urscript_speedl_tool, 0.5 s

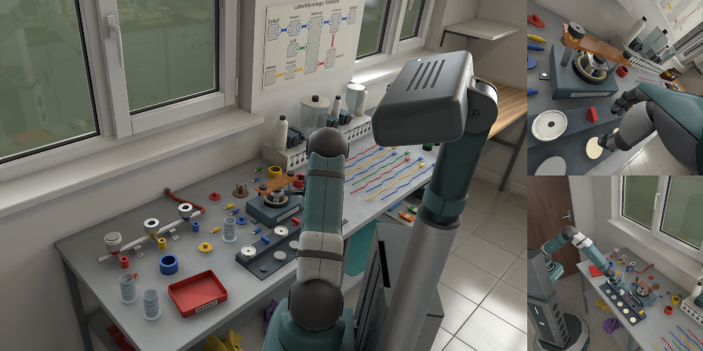R 196 925 1251, 0 100 -1, 11 1 99, 52, tips 15 13 124, 22 80 125, 4 81 125. Base. Camera 1025, 3 53 85, 100 -5 0

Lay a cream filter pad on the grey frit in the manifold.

speedl(in_tool([-0.185, 0.139, 0.030, 0.01, 0.00, 0.26]), a=5)
rq_move(114)
set_thumb([0.000, 0.000, 0.000])
set_index([0.000, 0.000, 0.000])
set_middle([0.000, 0.000, 0.000])
set_base([0.000, 0.000, 0.000])
